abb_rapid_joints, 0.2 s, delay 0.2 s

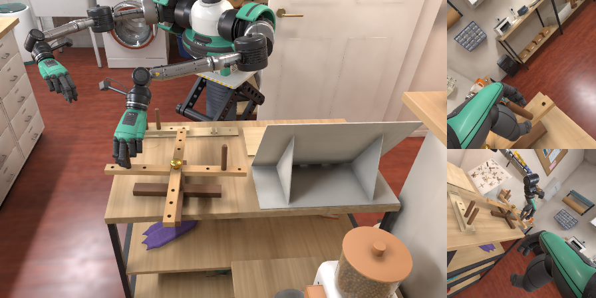R joints 92 38 -78 57 134 -69 -71, 632 -141 154, 6 34 -94, 17 93 34, 44, tips 15 17 125, 24 77 125, 6 77 125, -10 40 66, -21 39 59. L joints 109 34 -106 71 63 -66 73, 703 236 130, 7 1 -100, -88 -46 -7, 31, tips 15 -24 124, 24 -70 125, 6 -70 125, -10 -41 65, -22 -39 59. Torso joints 231. Base. Camera 1159 911 757, -64 -48 -61, -62 79 3
T_ROB_R: MoveAbsJ [91.5,38.0,-78.3,56.7,133.9,-68.9,-70.6], vmax, fine, tool0;
T_ROB_R: g_MoveTo 44.3;
T_ROB_R: Set_thumb [15.0,17.3,124.7];
T_ROB_R: Set_index [24.0,76.5,125.0];
T_ROB_R: Set_middle [5.9,76.6,125.3];
T_ROB_R: Set_ring [-9.5,39.6,66.3];
T_ROB_R: Set_little [-21.1,38.9,59.5];
T_ROB_L: MoveAbsJ [108.6,34.1,-105.9,70.6,63.1,-66.3,73.2], vmax, fine, tool0;
T_ROB_L: g_MoveTo 31.1;
T_ROB_L: Set_thumb [15.0,-24.0,124.3];
T_ROB_L: Set_index [23.6,-70.1,125.3];
T_ROB_L: Set_middle [6.0,-70.1,125.5];
T_ROB_L: Set_ring [-9.6,-40.5,64.8];
T_ROB_L: Set_little [-21.8,-39.4,58.7];
Set_torso [230.9];
Set_base [0.0,0.0,0.0];

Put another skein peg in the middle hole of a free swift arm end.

T_ROB_R: MoveAbsJ [91.5,38.1,-78.3,56.9,133.9,-68.9,-70.5], vmax, fine, tool0;
T_ROB_R: g_MoveTo 44.0;
T_ROB_R: Set_thumb [15.2,17.2,124.7];
T_ROB_R: Set_index [24.2,76.6,125.0];
T_ROB_R: Set_middle [5.8,77.1,125.3];
T_ROB_R: Set_ring [-9.5,39.6,66.0];
T_ROB_R: Set_little [-21.4,39.3,59.2];
T_ROB_L: MoveAbsJ [110.6,34.2,-104.2,70.3,64.5,-68.8,70.9], vmax, fine, tool0;
T_ROB_L: g_MoveTo 31.4;
T_ROB_L: Set_thumb [15.1,-23.7,124.4];
T_ROB_L: Set_index [23.6,-69.7,125.3];
T_ROB_L: Set_middle [5.9,-69.8,125.3];
T_ROB_L: Set_ring [-9.6,-40.7,66.5];
T_ROB_L: Set_little [-20.8,-39.3,59.5];
